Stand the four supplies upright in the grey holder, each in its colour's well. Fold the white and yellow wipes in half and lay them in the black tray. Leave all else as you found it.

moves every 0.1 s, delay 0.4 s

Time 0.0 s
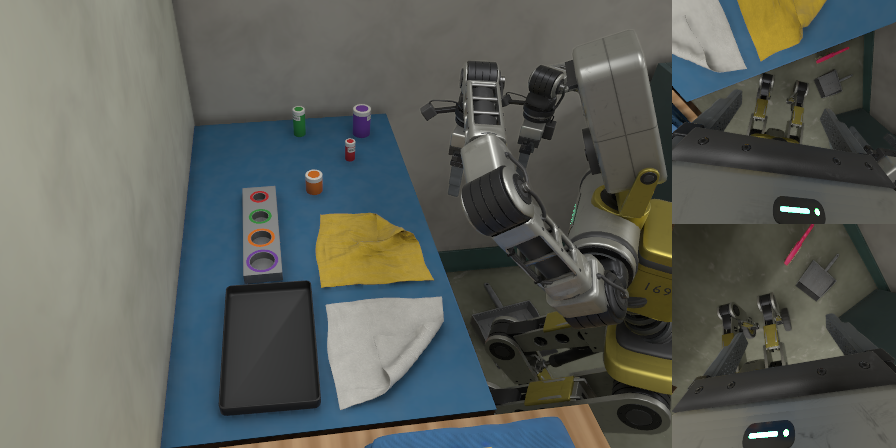C542 R619707537500600500544500590110e668674585 L568678484500600500544500590110e562635413

hold
R500498500 L500498500
R500491500e500491500 L500491500e500491500
R500483500e500482500 L500483500e500482500
R500478500e500478500 L500477500e500478500
R500474500e499477500 L500474500e501478501
R500475500e499478500 L500476500e501479500
R500480500e500480500 L500480500e500480500
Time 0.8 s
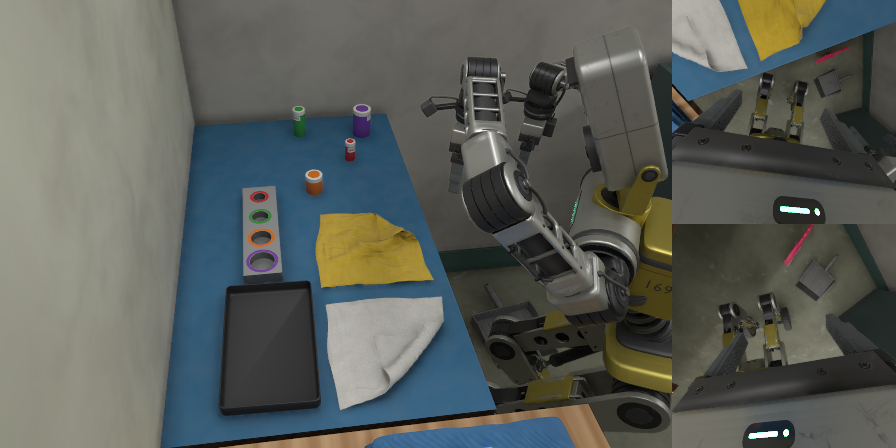C542 R619704537500600500544500590110e668673585 L568675484500600500544500590110e562633413

R500481500e500481500 L500481500e500480500
R500481500e500481500 L500481500e500480500
R500484500e501481500 L500484500e499481499
R500490500e502485500 L500490500e498485499
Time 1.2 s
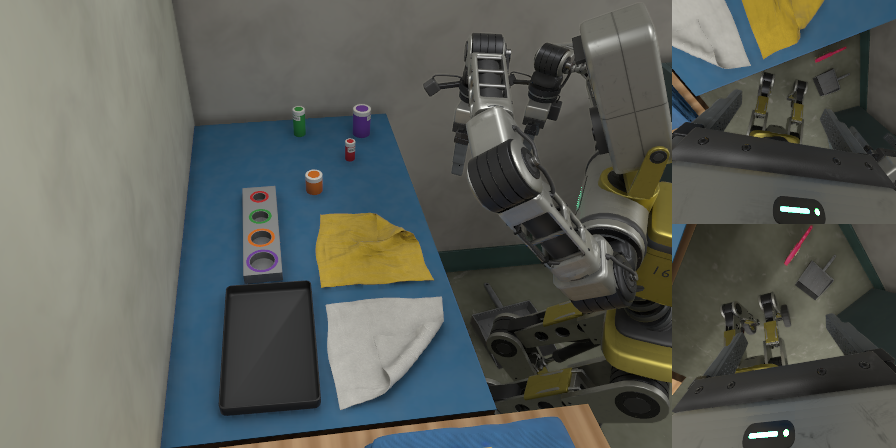C542 R619693537500600500544500590110e668663585 L568664484500600500544500590110e563624413

hold
R500500500
hold
hold
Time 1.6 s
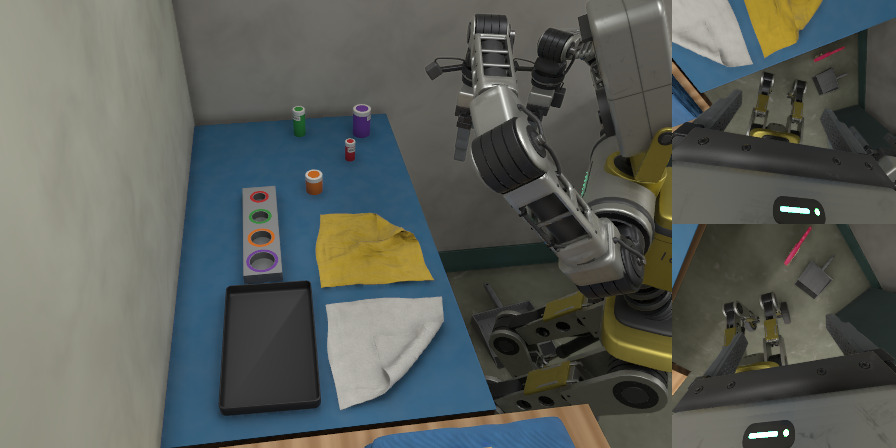C542 R619685537500600500544500590110e668654585 L568656484500600500544500590110e563615413

hold
B501500502
B506500511
B512500524
B519501537
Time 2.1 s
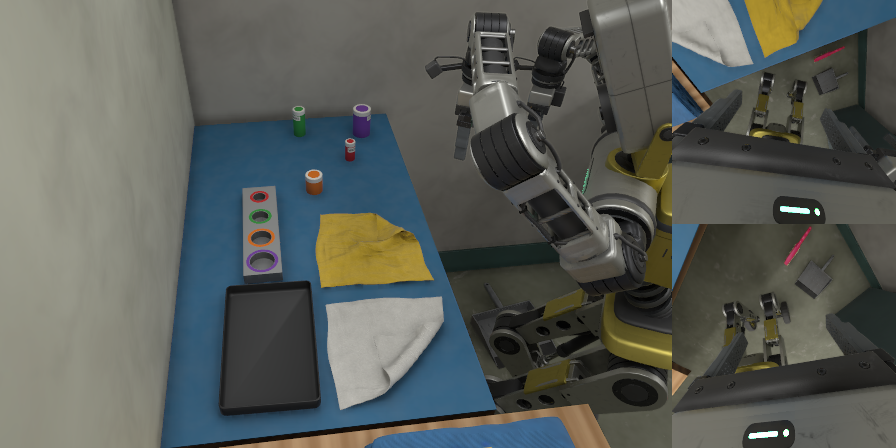C542 R619685537500600500544500590110e669653585 L568656484500600500544500590110e562613413

B525501547
L499500499 B530501557
R499500500 B533502565
B536503570
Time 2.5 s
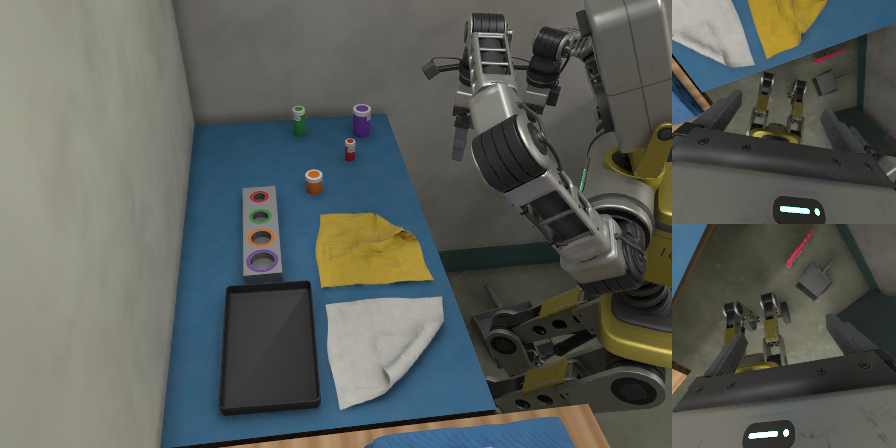C542 R615685537500600500540500591110e662652587 L565656482500600500540500592110e562613411

R499500499 B537503573
B538502574
B537502572
B534502568
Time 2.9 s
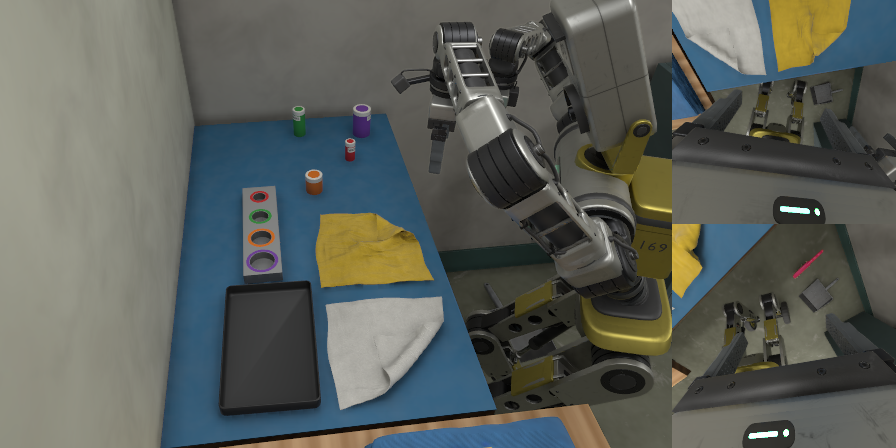C542 R589685534500600500524500597110e627652591 L550656472500600500524500597110e559613401

B531502561
B527502552
B522501542
B516501531
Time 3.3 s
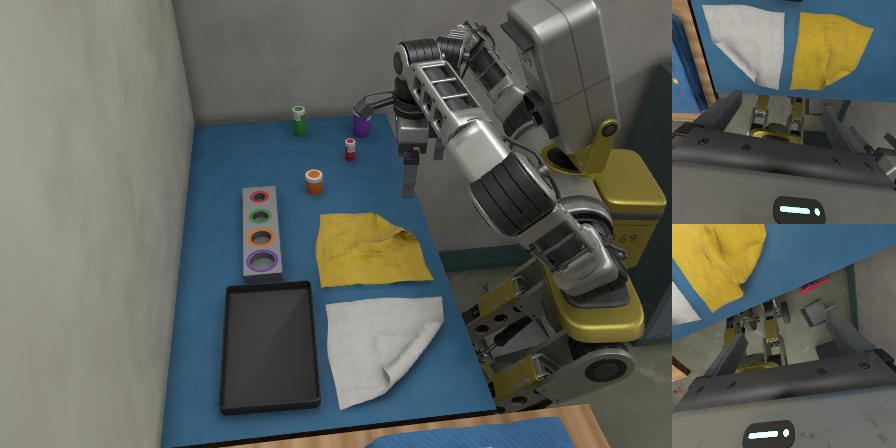C542 R557685524500600500502500600110e582652589 L533656454500600500502500600110e558613388

B509500519
R501499501
hold
R501500501 L500500501
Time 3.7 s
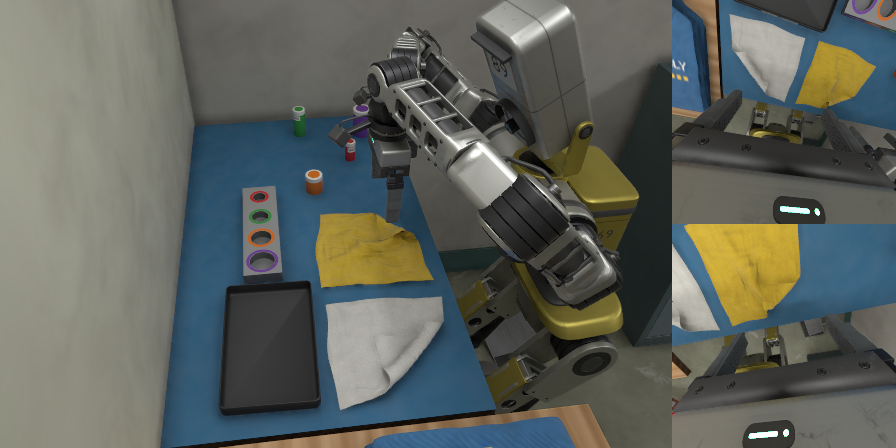C542 R536685512500600500485500599110e549652580 L523656439500600500485500599110e559613378

hold
hold
hold
R489507510500502500495 L497507492500493500495
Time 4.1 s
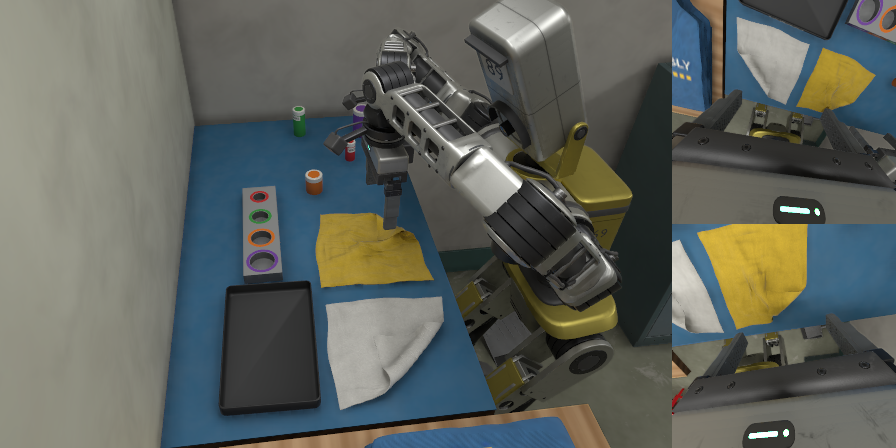C542 R532685510500600500482500598110e543652578 L522656436500600500482500598110e560613376

R477515521500504500488 L494515484500486500488
R471519527500505500500 L493518481501483499500
R469520530500505500494 L493518481501482499494
R467521531500506500500 L493519480500482500500
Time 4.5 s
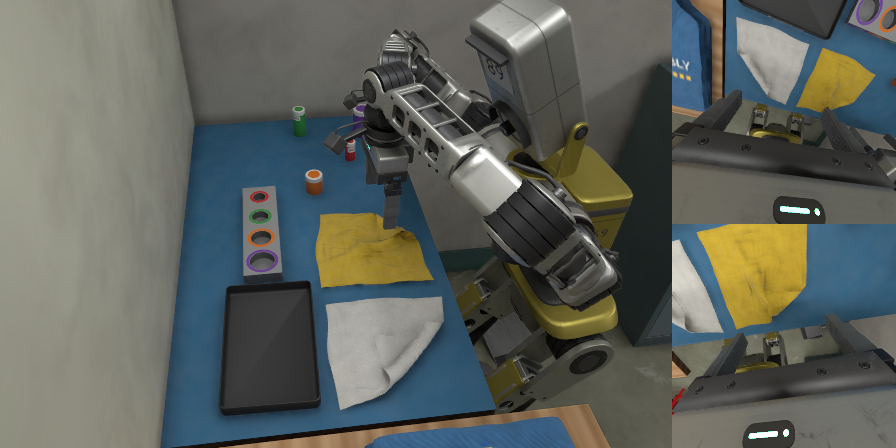C542 R532685510500600500482500598110e543653578 L522656436500600500482500598110e560613376

R466522531501506501493 L493519480500482500494e506504488
R467522531501506501500 L493518480501482500500e506504488
R467522531500506500493 L493518480501482500493e505506488
R466522532500506500500 L493519480500482499500e504507489
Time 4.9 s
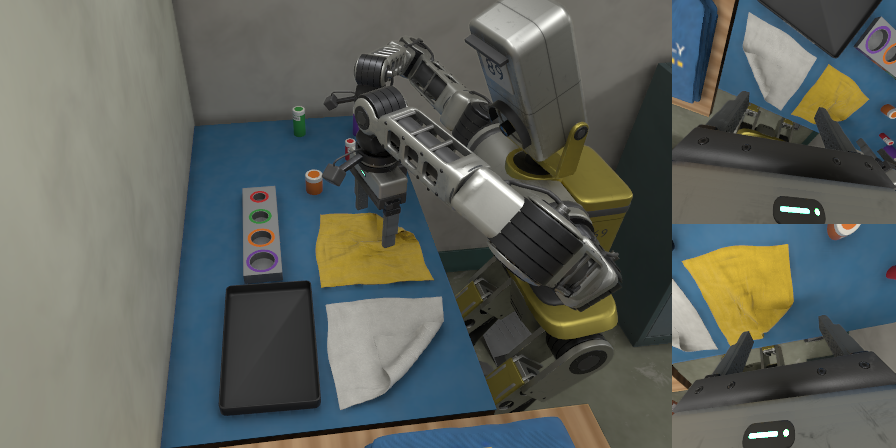C542 R522691519500600499488501599092e551660583 L520662430501600501462500592092e561616370

R466521531500505501494 L493518480500482499494e504507490
R467521530501505501500 L493518481501482500500e504506490
R469523528501505501500 L493518481501483500494
R479523519500504501500 L492518480500483500500
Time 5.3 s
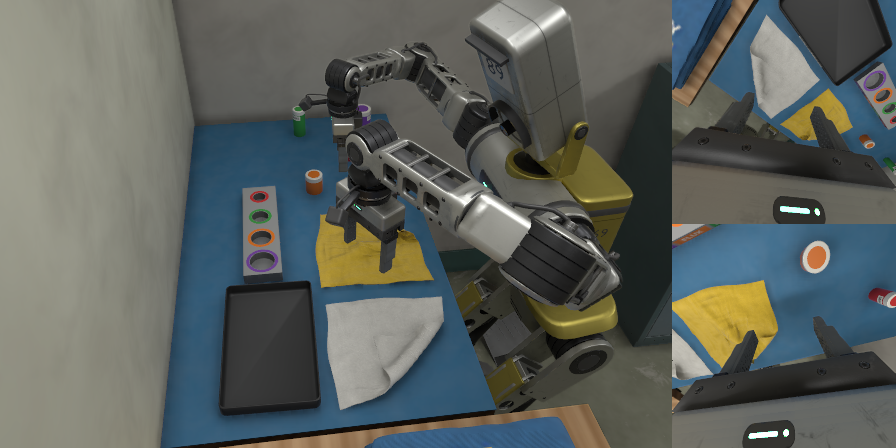C542 R506702535501600500498500600078e555664585 L516672420500600502435499576079e563619364

R490522509 L492518480500482500493
R496513502 L493518480500482500500
L493519480500482499494
L493519480501482499500
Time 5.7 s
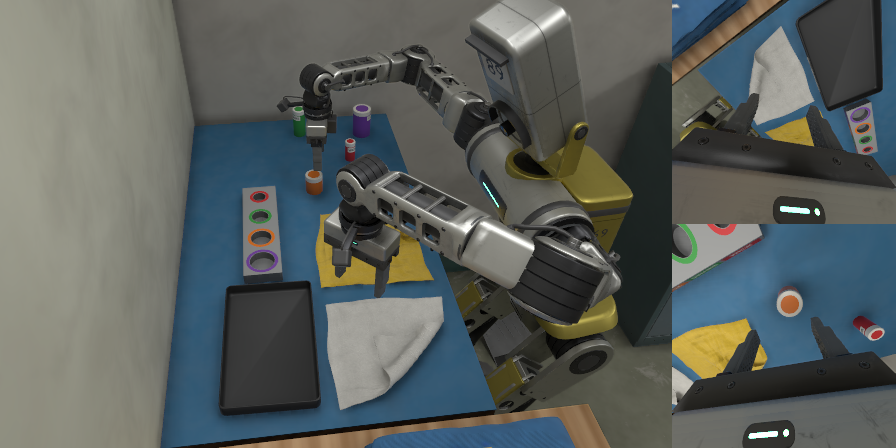C542 R492712548500600500506500600072e553665584 L513680411501600503417499555067e565622360

L493518480501482500494e501514488
L493518480500482500500e500515489
L493518481500483500494e500515490
L493517482500484500500e500517489
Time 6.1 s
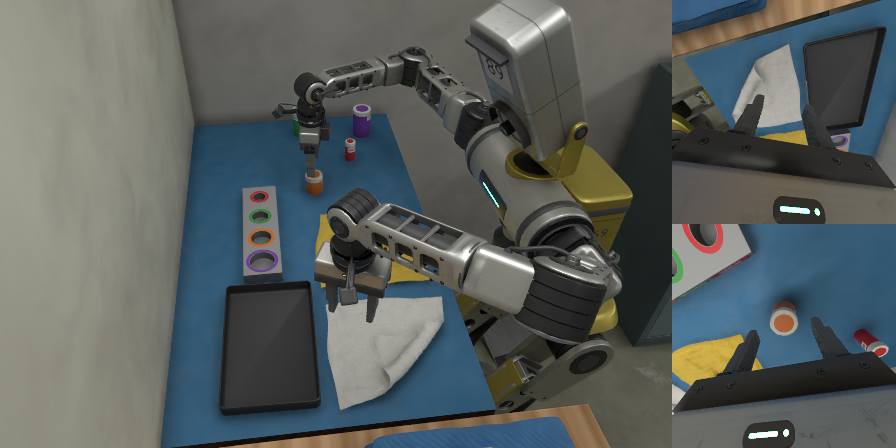C542 R489718551500600500508500600072e553666584 L510688402501600504405500530054e566625356

L494515484501485500500e500517490
L496509490500491500500e500510494
L498503496500497500500
L500500499500499500500
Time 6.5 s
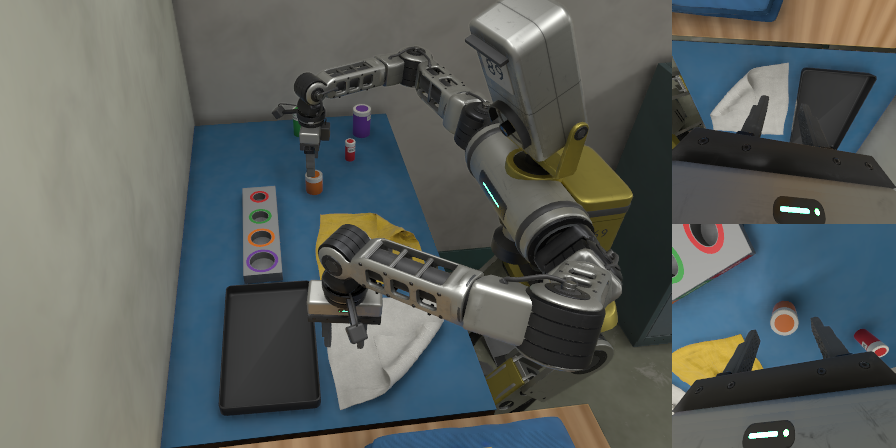C542 R489718551500600500508500600072e553666584 L506696393500600505400500503042e566632351

L500501500
hold
hold
R500508500
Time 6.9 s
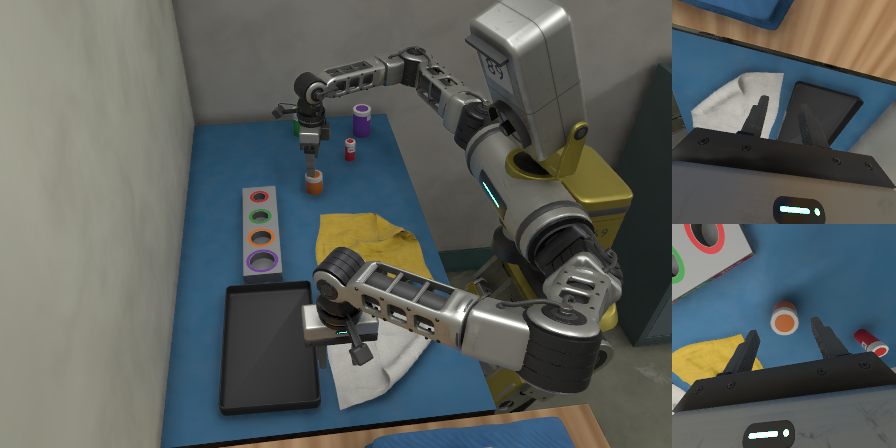C542 R489718551500600500508500600072e553666584 L504701389499600505401500488042e566636348

R501517500
R501523500
R500524500
R500520500
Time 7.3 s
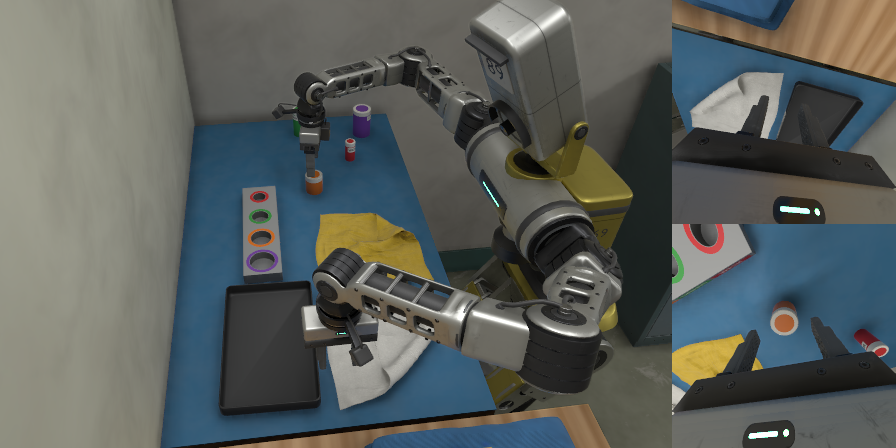C542 R489718550500600500508500600072e553666584 L505701389500600505401500487042e566636348

R500514500
R500508500
R500505500
hold
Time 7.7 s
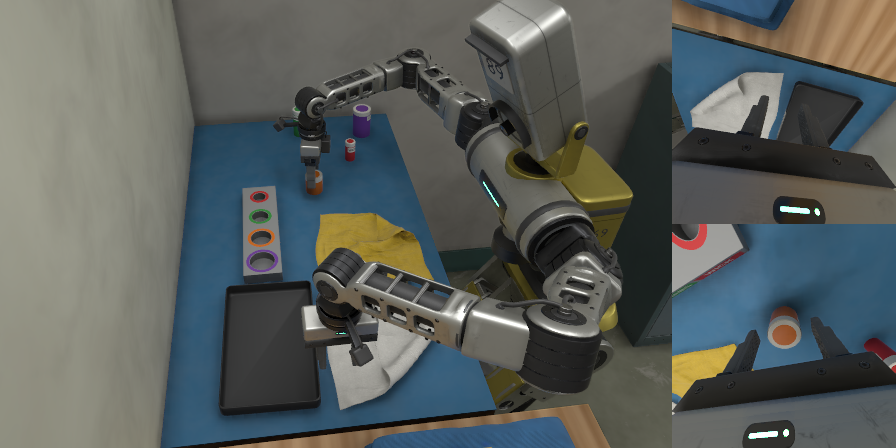C542 R489728550500600500508500600072e553667584 L504701389500600505401500488042e566636348

hold
hold
R500499500500500500493
hold
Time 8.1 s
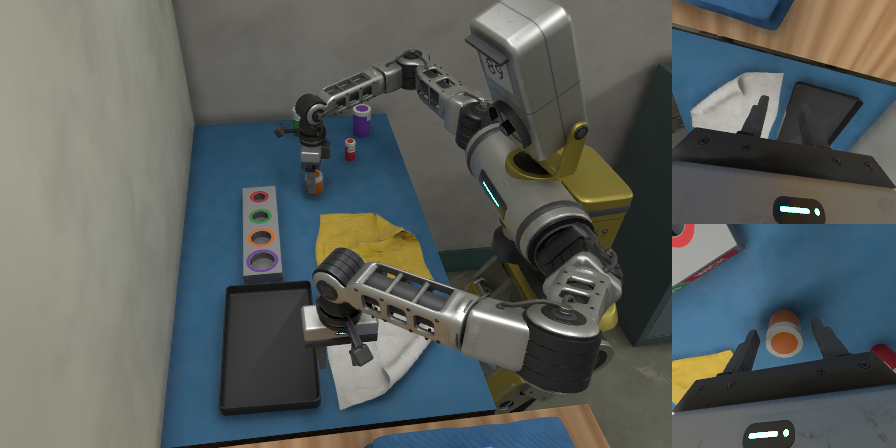C542 R489732551500600500508500600072e553668584 L505701389500600505401500488042e566636348

R500500500500500500493
hold
R500500500500500500493
hold
R500500500500500500493
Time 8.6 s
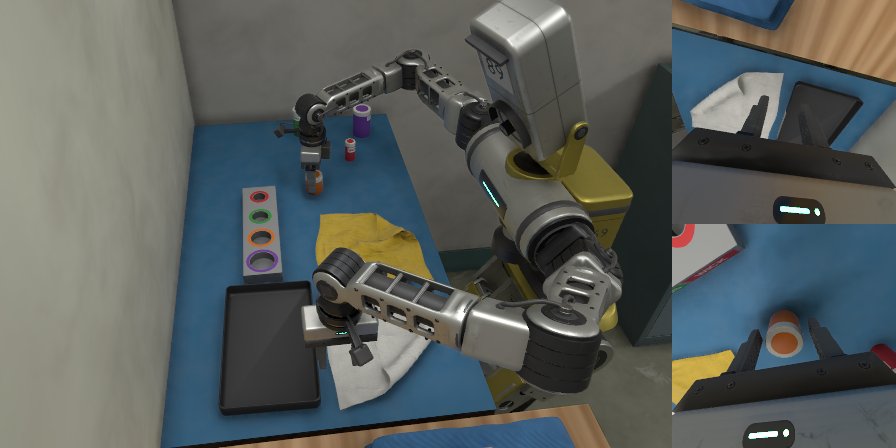C542 R489732551500600500508500600060e553668584 L505701389500600505401500488042e566636348

hold
R500500500500500500493
hold
hold
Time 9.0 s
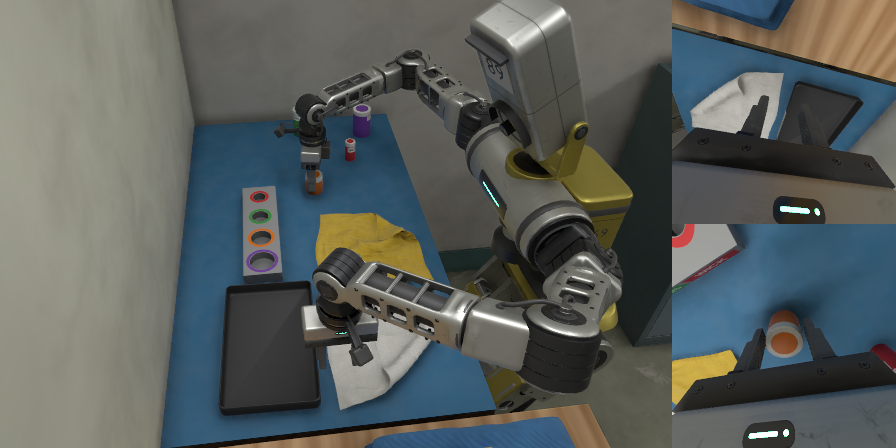C542 R489732551500600500508500600046e553668584 L505701389500600505401500488042e566636348

hold
R500494500500500500493
R500482500500500500504
R497471495
R493465486
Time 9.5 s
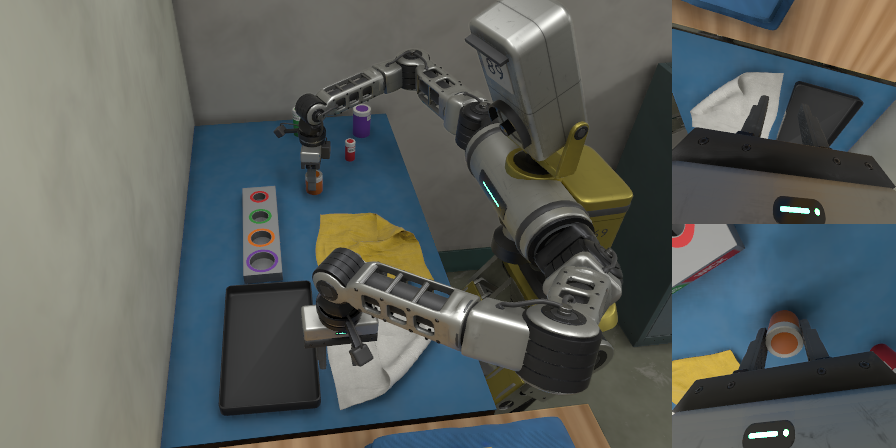C542 R489732551500600500508500600044e553668584 L505701389500600505401500488042e566636348

R486470475e477491488 L500500500
R479484464e467490482
R476495457 L500500500
R475500455
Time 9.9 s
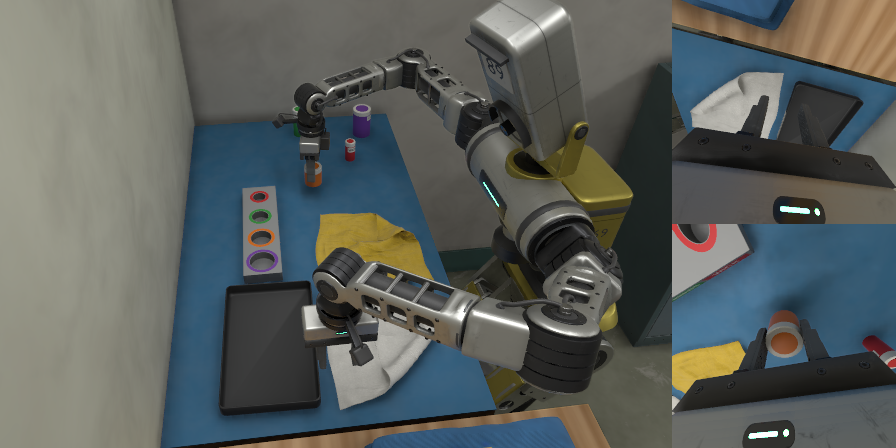C542 R489722549500600500508500600044e553667584 L505701389500600505401500488042e566636348

R475501455
R475500456
R475500456
R475500456
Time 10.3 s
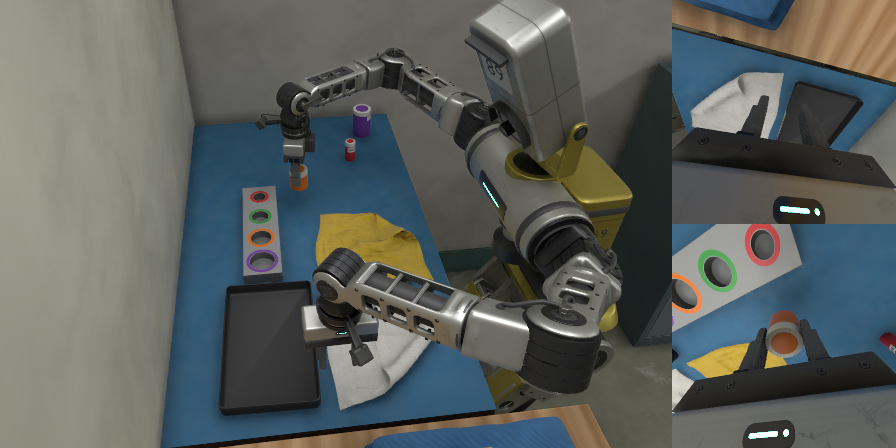C542 R481716535500600500508500600044e539663577 L505701389500600505401500488042e566637348

R476501457
R478504459
R483509470
R491514486
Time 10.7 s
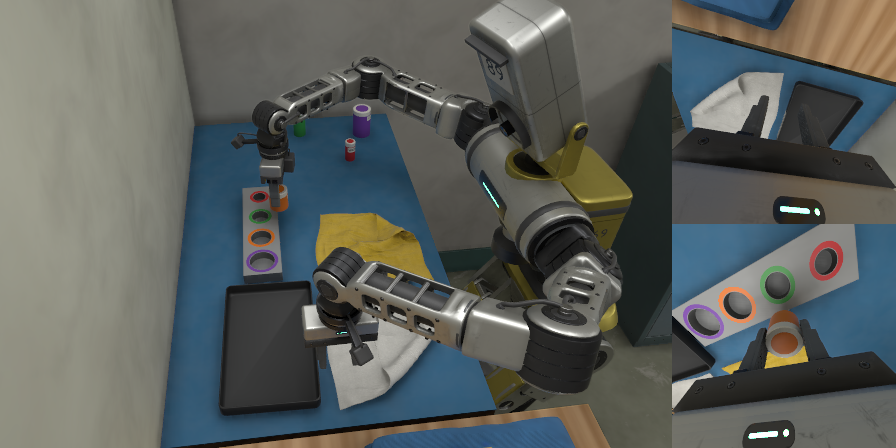C542 R468716513500600500508500600044e524662563 L505701389500600505401500488042e566637348

R498514497
R500509500
R500503500
hold
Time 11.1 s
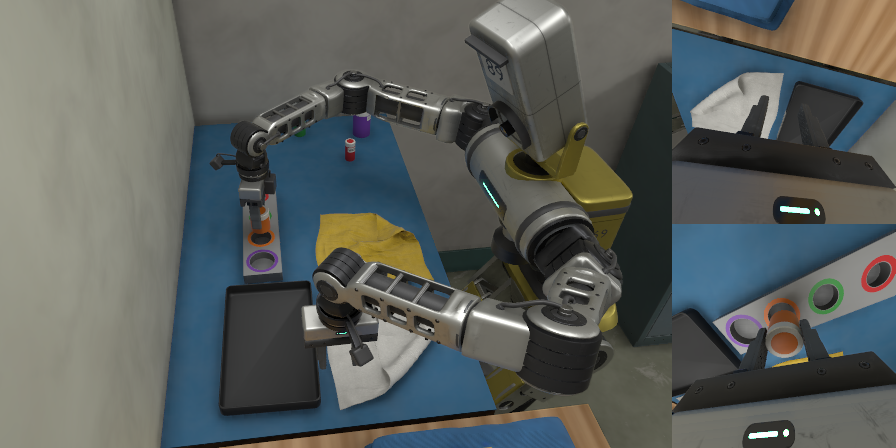C542 R459719497500600500508500600044e513663546 L505701389500600505401500488042e566637348

R500500500
hold
hold
R501505500
R501510500
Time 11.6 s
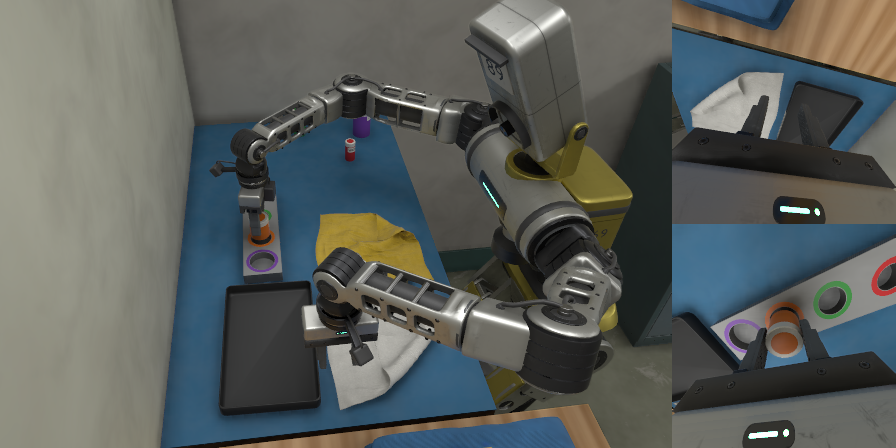C542 R459722497500600500508500600044e513665546 L505701389500600505401500488042e566637348

R500512501e500502500
R500512500e500502500
R500512500e499502498
R500512500e499504499
R500506500
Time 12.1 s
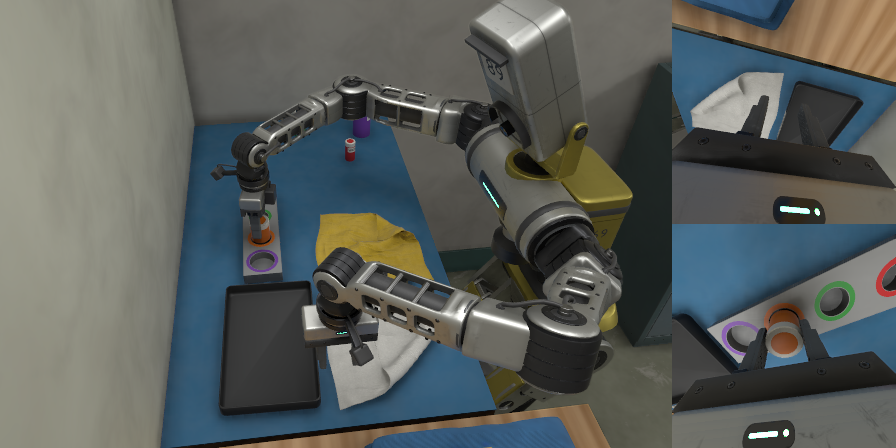C542 R459725497500600500508500600044e513666546 L505701389500600505401500488042e566637348

hold
hold
R500501500500500500514
hold
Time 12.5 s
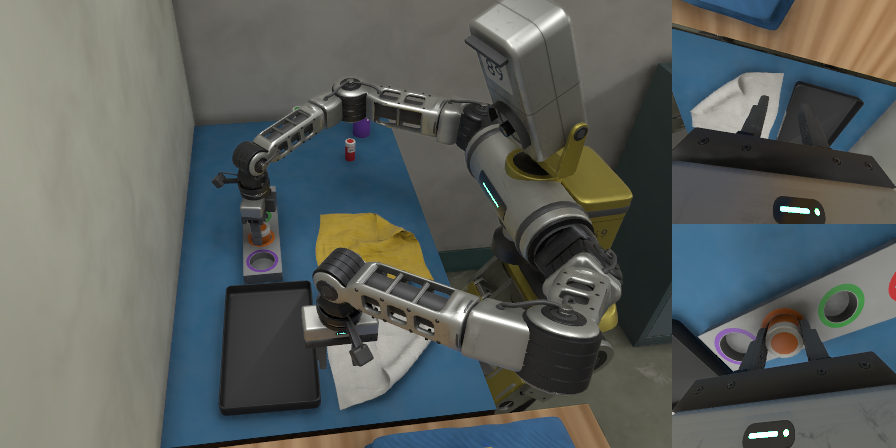C542 R459730497500600500508500600044e513667545 L505701389500600505401500488042e566637348

hold
hold
R500498500
R500488500
R500475500
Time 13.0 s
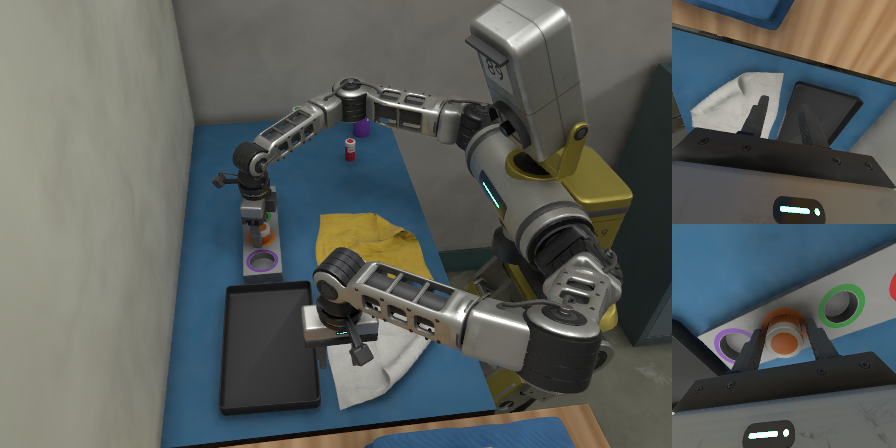C542 R459730497500600500508500600058e513667545 L505701389500600505401500488042e566637348

R500462501
R501455505500501500500
R502459518501504501500
R504468532501506501500
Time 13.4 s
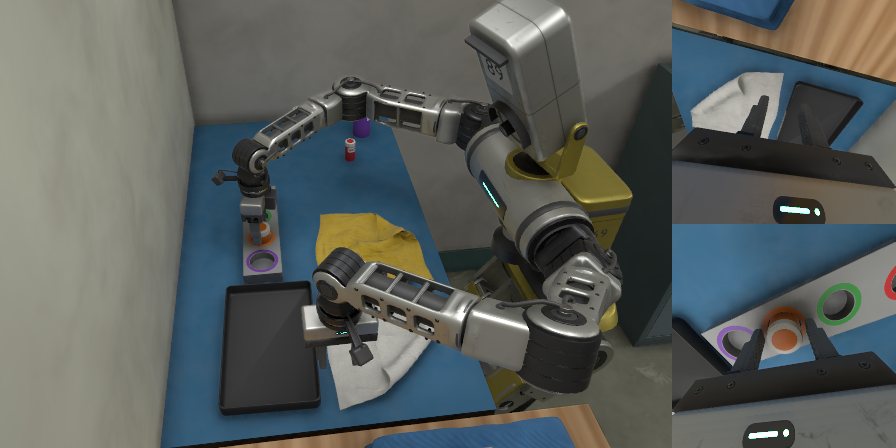C542 R459727497500600500508500600058e513666546 L505701389500600505401500488042e566637348

R506482542501508502500
R506494548502509502500
R506500551502509502500
R506501551501509503500
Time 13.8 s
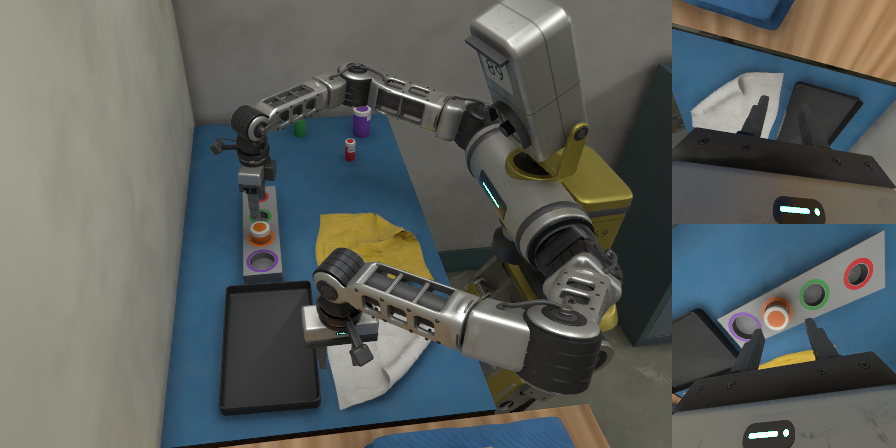C542 R460709503498600501512499599058e515659548 L505701389500600505401500488042e566637348

R507500550501509503500
R506500550502509503500
R506500550502509503500
R507500550502509502503
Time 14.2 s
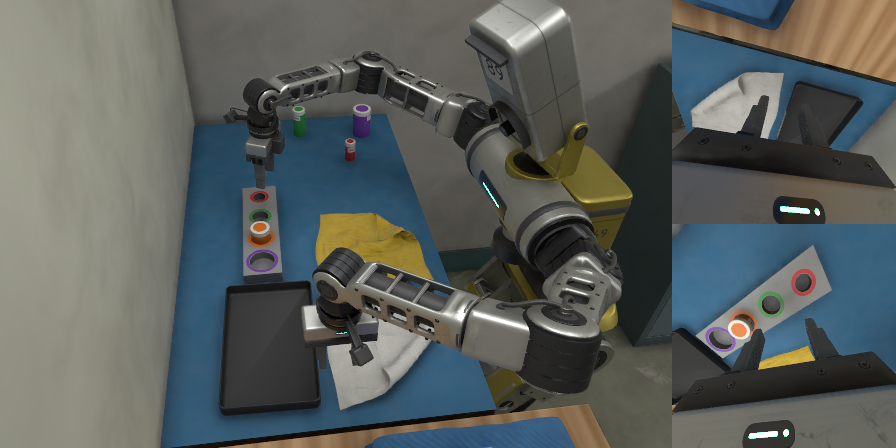C542 R463706524495600503525498597058e523658562 L505701389500600505401500488042e566637348

R507500550502509502500e523502517
R506500550501509503500e521502515
R506500551501509503500e520502513
R506500551502509503500
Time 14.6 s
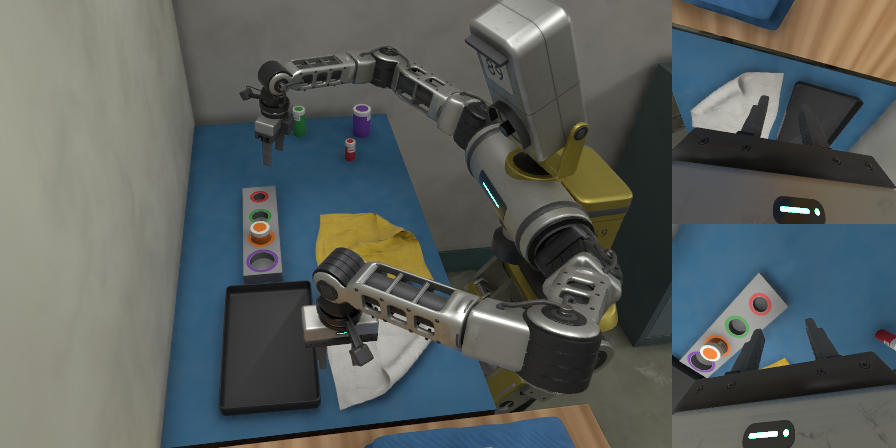C542 R466706547491599506538498592058e534661573 L505701389500600505401500488042e566637348

R506499550502510503500
R507500550502510503500
R507500550502509503500
R506500550502509503500
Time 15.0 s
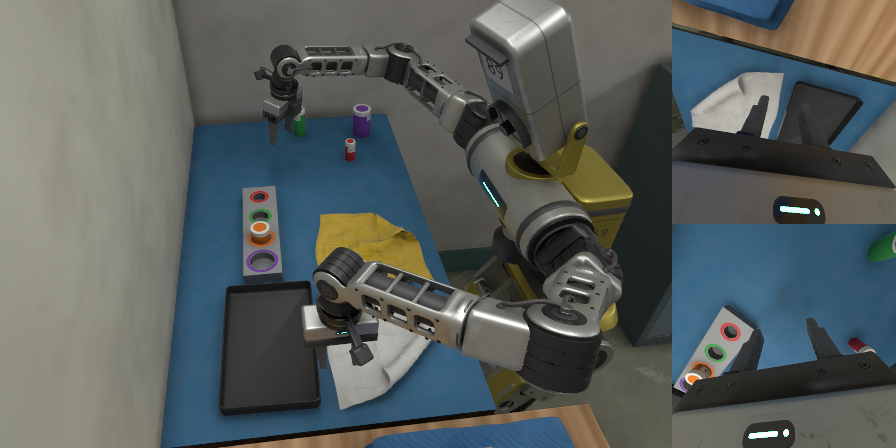C542 R469706569488599509551498586061e544662580 L505701389500600505401500488042e566636348

R506500550502509502500
R507500550502509502500
R507500550502509503500
R506502547501509503500
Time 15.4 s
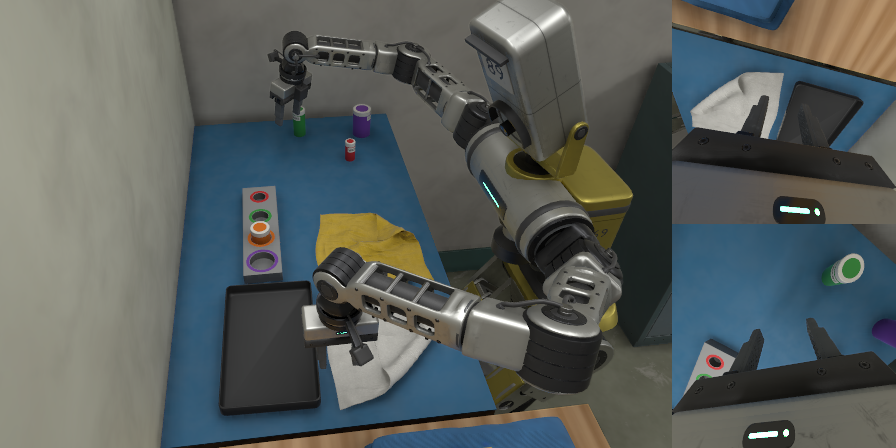C542 R472706592485598514563499578061e551663583 L505701389500600505401500488042e566636348

R504508532501506502500
R501514514
R500511505501501501500
R500505501
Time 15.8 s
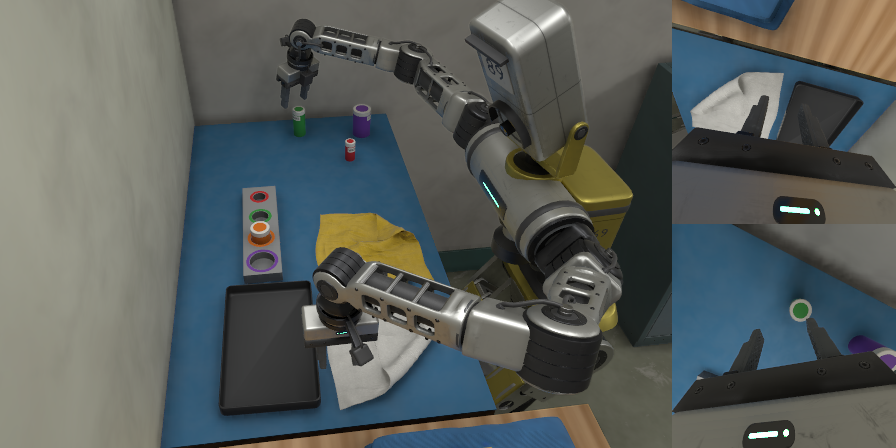C542 R475706614484597518573500568061e553664584 L505701389500600505401500488042e566636348

R500502500
hold
hold
hold
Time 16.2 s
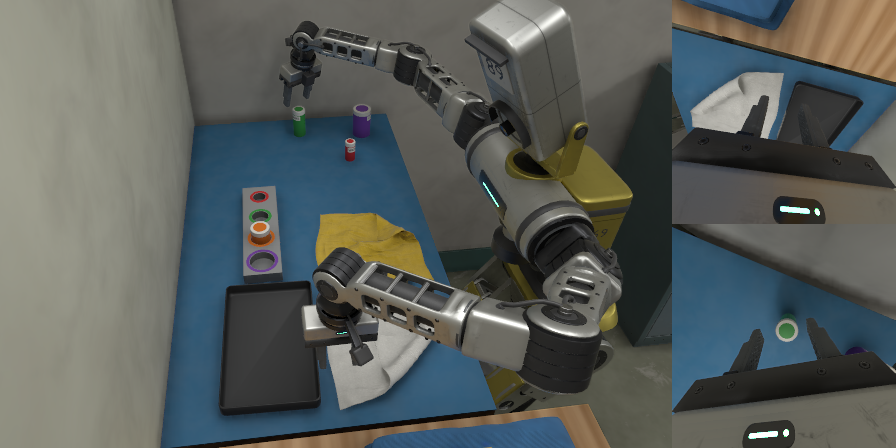C542 R476710621483597520576500565061e552665584 L505701389500600505401500488042e566636348

R500508500
R500517500
R501523501
R501524501
R501520500
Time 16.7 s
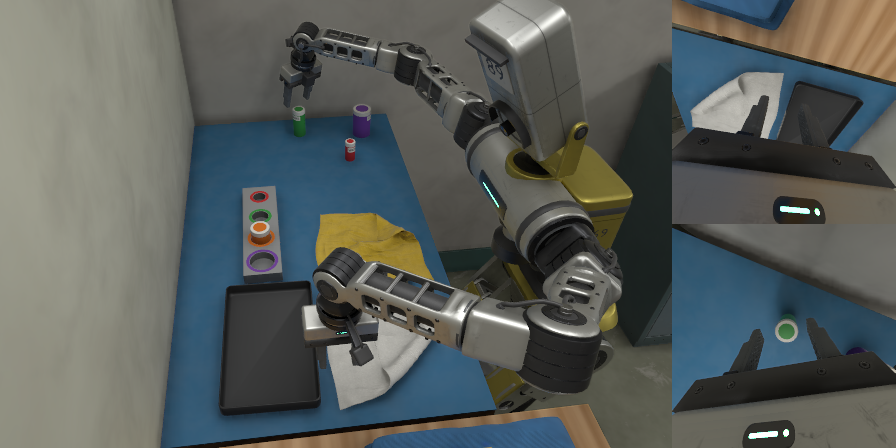C542 R476711621483597520576500565061e552665584 L505701389500600505401500488042e566636348

R500515500
R500509500
R500504500
R500502500
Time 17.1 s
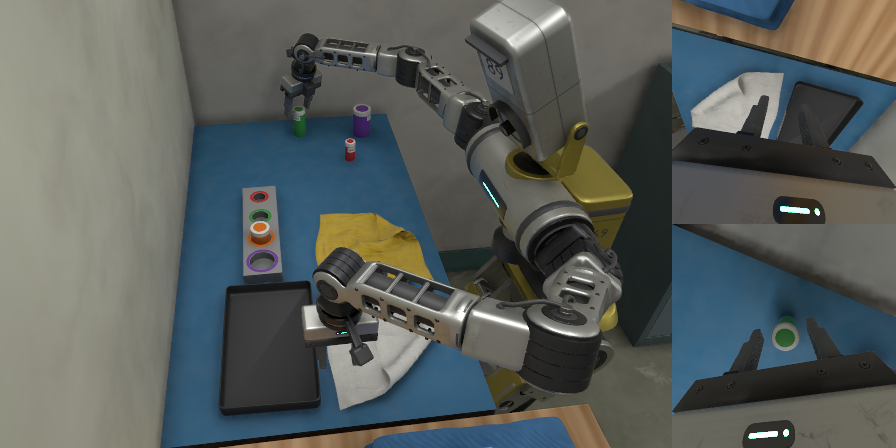C542 R476720621483597520576500565061e553667584 L505701389500600505401500488042e566636348

hold
hold
hold
R500499500500500500493
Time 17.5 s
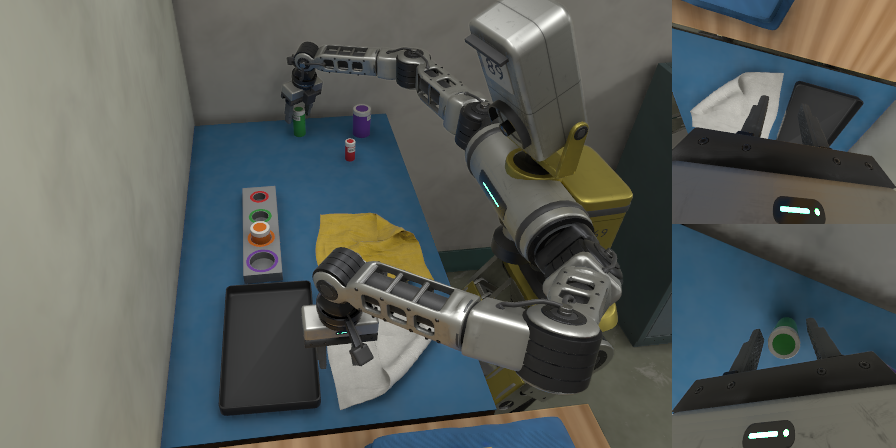C542 R476724621483597520576500565061e553667584 L505701389500600505401500488042e566636348

hold
R500500500500500500493
hold
R500500500500500500493
hold
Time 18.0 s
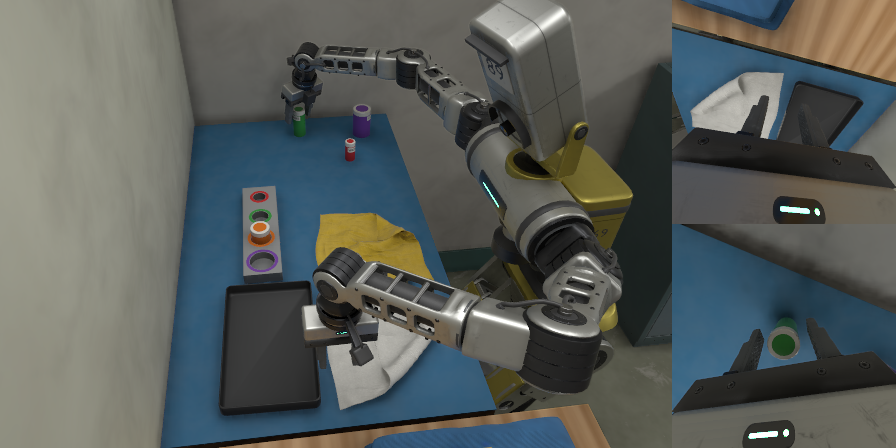C542 R476724621483597520576500565054e553667584 L505701389500600505401500488042e566636348

R500500500500500500493
hold
R500500500500500500493
hold
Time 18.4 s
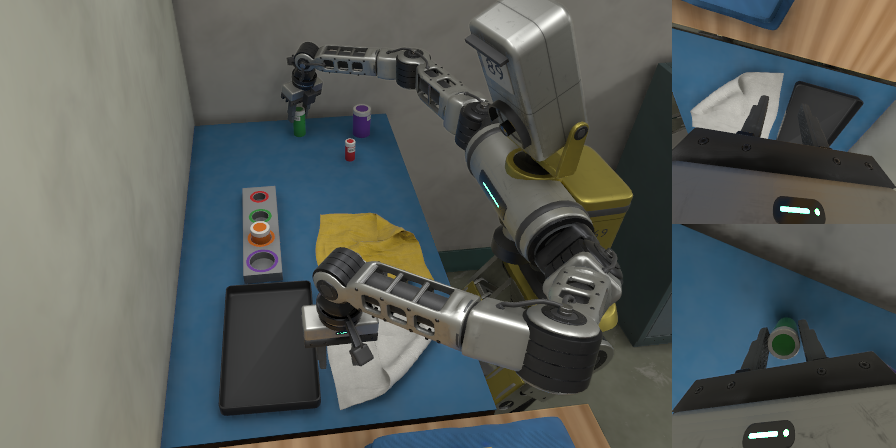C542 R476724621483597520576500565040e553667584 L505701389500600505401500488042e566636348

R500494500
R500483500
R499472495
R497464486
R495469473
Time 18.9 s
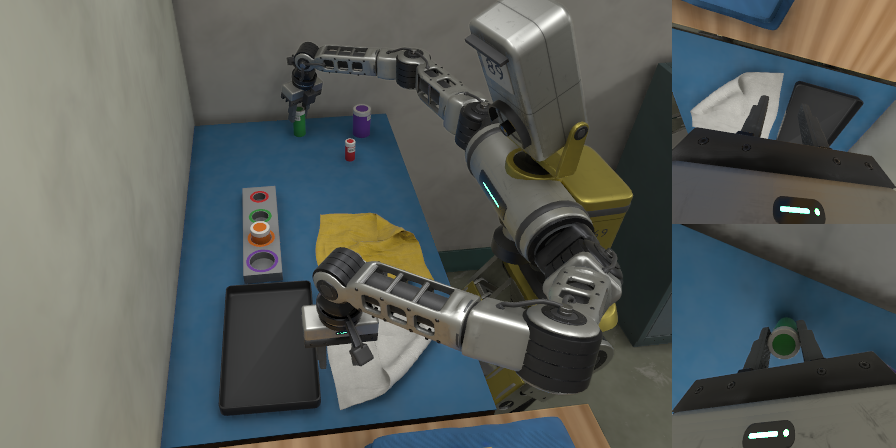C542 R476724621483597520576500565036e553667584 L505701389500600505401500488042e566636348

R492484460
R491495453
R491500450e495496497
R491501450e492495496
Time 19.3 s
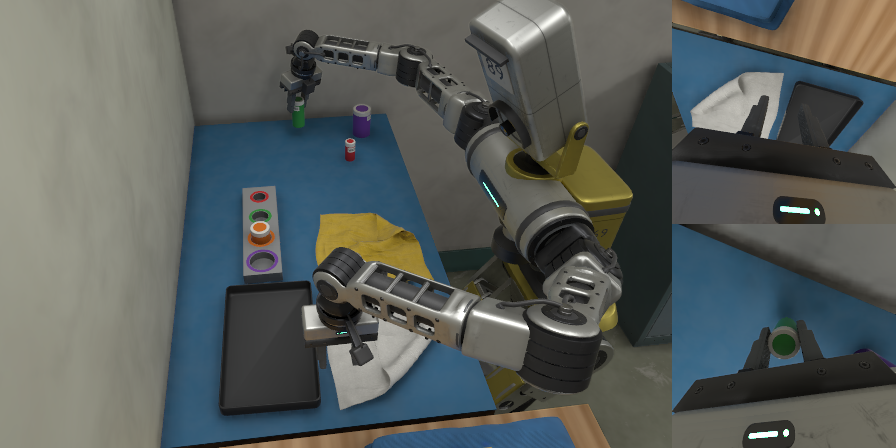C542 R476713618483597520576500565035e553666584 L505701389500600505401500488042e566636348

R491500450
R491500451
R490500451
R490500450
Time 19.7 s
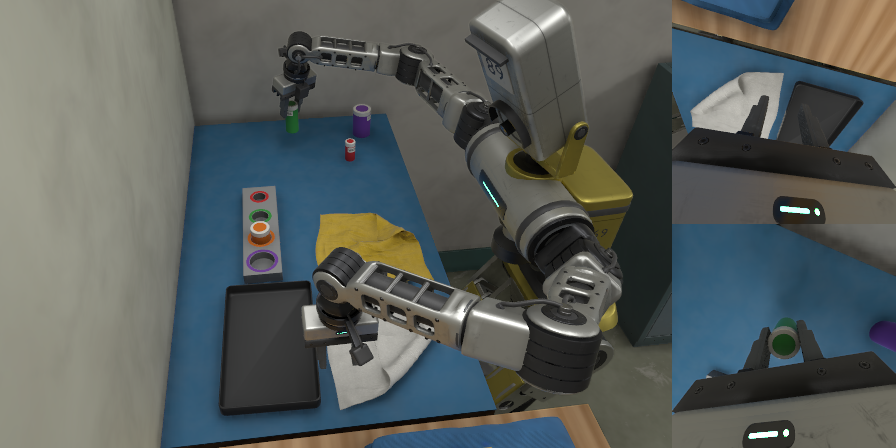C542 R472709598483596520576500565035e553665584 L505701389500600505401500488042e566636348

R491500450
R491500451
R491500451e476492483
R491500451
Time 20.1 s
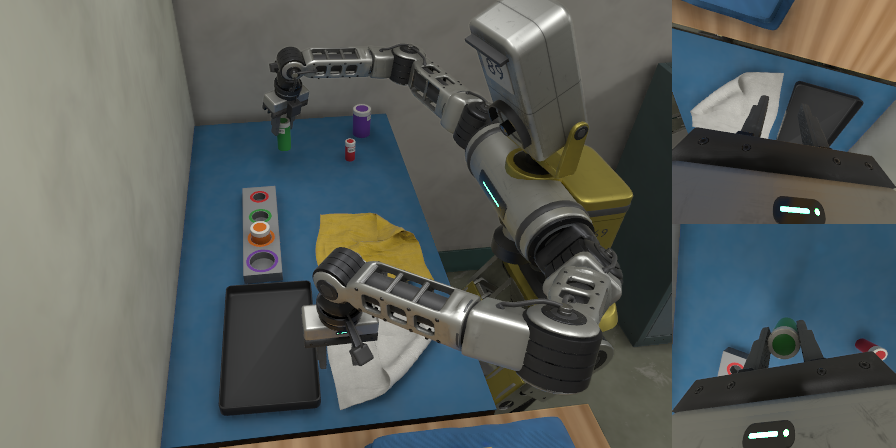C542 R468709576483596520576500565035e547663581 L505701389500600505401500488042e566636348

R491500451
R491500451
R490500451
R491502452
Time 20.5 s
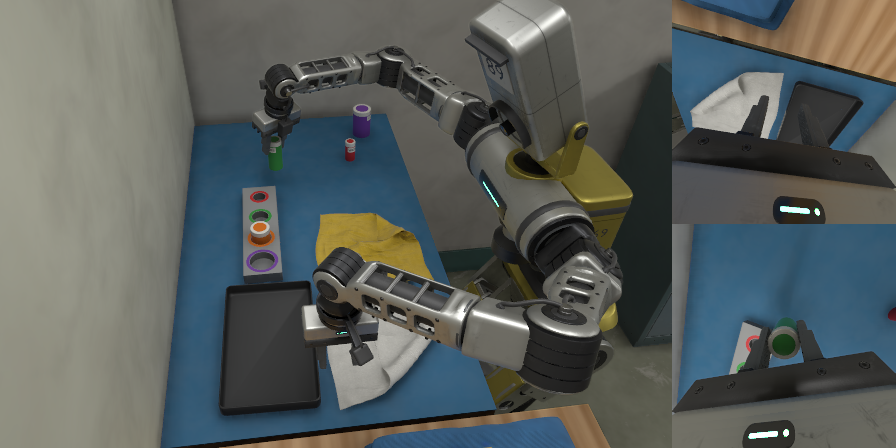C542 R463709554483596520576500565035e537661575 L505701389500600505401500488042e566636348

R492505455
R494508467
R497513484
R499514496
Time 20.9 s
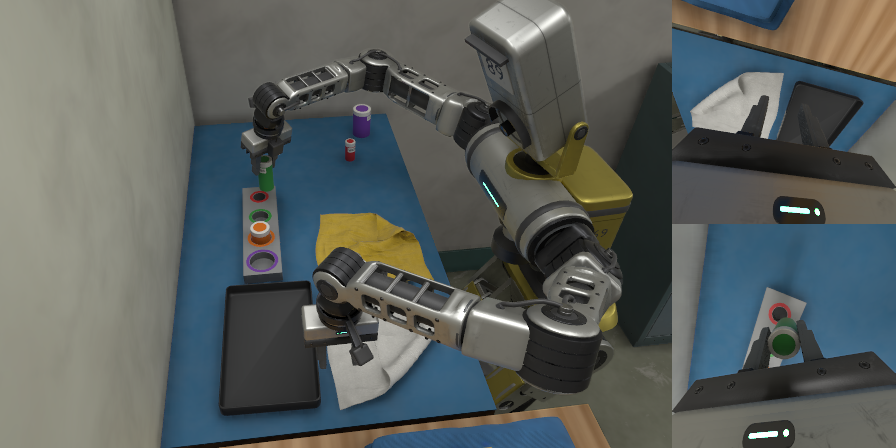C542 R459709532483596520576500565035e526659565 L505701389500600505401500488042e566636348

R499509500
R500504500
hold
hold
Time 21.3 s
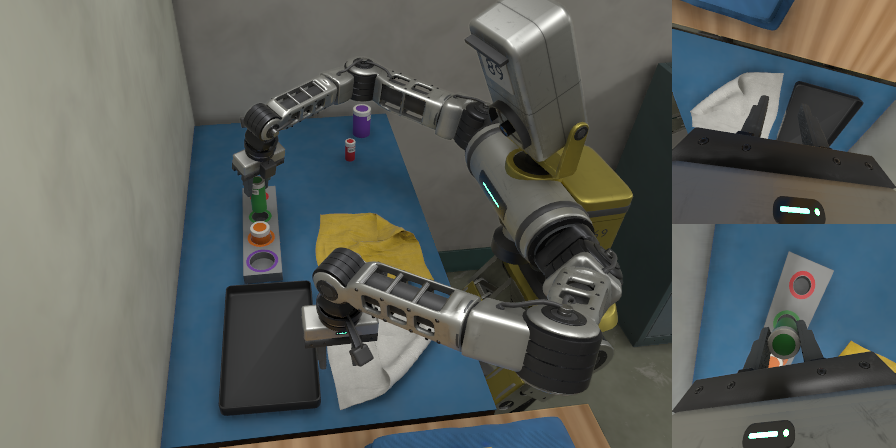C542 R457713518483597520576500565035e519660556 L505701389500600505401500488042e566636348

hold
R500504501
R500509501
R500512500
